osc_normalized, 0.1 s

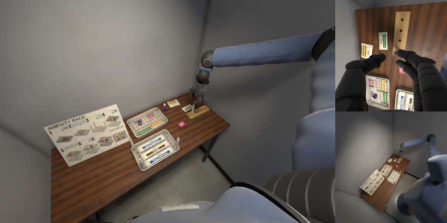R 792 -430 219, 27 -7 -96, -93 -26 -24, 28, tips 0 -26 177, 15 24 178, -15 24 178. Base. Head -15 47. Camera 133 -31 865, 66 -18 -73, -27 -96 0

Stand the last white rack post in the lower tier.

[0.005, 0.002, -0.061, 0.030, 0.132, 0.007, 0.64, 0.000, 0.000, 0.000, 0.000, 0.000, 0.000, 0.000, 0.000, 0.000, 0.000, 0.000, 0.000, 0.000, 0.000]
